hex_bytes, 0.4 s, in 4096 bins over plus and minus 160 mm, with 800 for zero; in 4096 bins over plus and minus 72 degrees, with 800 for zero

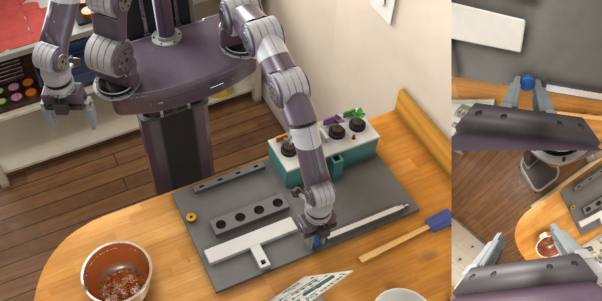R -444 1148 1051, 0 100 0, 100 0 -4, 94. L 177 1483 889, 1 100 -1, 92 0 40, 28. Base. Camera 1519, -4 77 64, 100 5 0

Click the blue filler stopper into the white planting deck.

80080080080080080000098889D712800800800CF1800800800
